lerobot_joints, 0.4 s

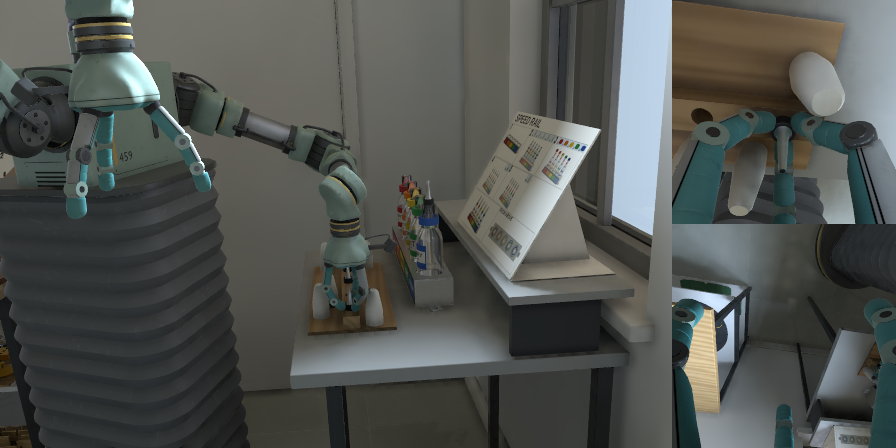R joints -14 134 15 116 -76 83 97, 378 -359 400, 0 0 -100, 0 100 0, 142, tips 0 -82 147, 71 41 147, -71 41 147. L joints 62 32 -84 102 -148 103 4, 455 139 48, 0 0 -100, 84 -55 0, 17, tips 0 16 146, 15 -8 146, -15 -9 146. Torso joints 448. Base. Camera 828 -875 516, -35 90 -27, 94 34 -7
{"right_j1.pos": -14.2, "right_j2.pos": 133.6, "right_j3.pos": 15.2, "right_j4.pos": 116.3, "right_j5.pos": -75.9, "right_j6.pos": 82.6, "right_j7.pos": 97.2, "right_grip.pos": 100, "right_thumb_x.pos": 0.0, "right_thumb_y.pos": -81.8, "right_thumb_z.pos": 146.7, "right_index_x.pos": 70.7, "right_index_y.pos": 40.8, "right_index_z.pos": 146.7, "right_middle_x.pos": -70.7, "right_middle_y.pos": 40.8, "right_middle_z.pos": 146.7, "left_j1.pos": 61.6, "left_j2.pos": 32.5, "left_j3.pos": -84.3, "left_j4.pos": 101.6, "left_j5.pos": -147.7, "left_j6.pos": 102.7, "left_j7.pos": 3.7, "left_grip.pos": 12, "left_thumb_x.pos": 0.0, "left_thumb_y.pos": 15.7, "left_thumb_z.pos": 145.8, "left_index_x.pos": 14.8, "left_index_y.pos": -8.5, "left_index_z.pos": 145.9, "left_middle_x.pos": -15.0, "left_middle_y.pos": -8.7, "left_middle_z.pos": 145.8, "t1.pos": 448.4, "forward.pos": 0.0, "left.pos": 0.0, "turn_left.pos": 0.0}

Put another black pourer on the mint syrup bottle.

{"right_j1.pos": -14.1, "right_j2.pos": 133.6, "right_j3.pos": 15.1, "right_j4.pos": 116.4, "right_j5.pos": -75.9, "right_j6.pos": 82.6, "right_j7.pos": 97.2, "right_grip.pos": 100, "right_thumb_x.pos": 0.0, "right_thumb_y.pos": -81.8, "right_thumb_z.pos": 146.7, "right_index_x.pos": 70.7, "right_index_y.pos": 40.8, "right_index_z.pos": 146.8, "right_middle_x.pos": -70.7, "right_middle_y.pos": 40.8, "right_middle_z.pos": 146.8, "left_j1.pos": 67.6, "left_j2.pos": 34.5, "left_j3.pos": -83.4, "left_j4.pos": 106.5, "left_j5.pos": -144.2, "left_j6.pos": 108.1, "left_j7.pos": 3.2, "left_grip.pos": 2, "left_thumb_x.pos": 0.0, "left_thumb_y.pos": 6.3, "left_thumb_z.pos": 141.3, "left_index_x.pos": 2.8, "left_index_y.pos": -1.2, "left_index_z.pos": 139.2, "left_middle_x.pos": -2.8, "left_middle_y.pos": -1.5, "left_middle_z.pos": 139.1, "t1.pos": 448.4, "forward.pos": 0.0, "left.pos": -0.1, "turn_left.pos": 0.0}
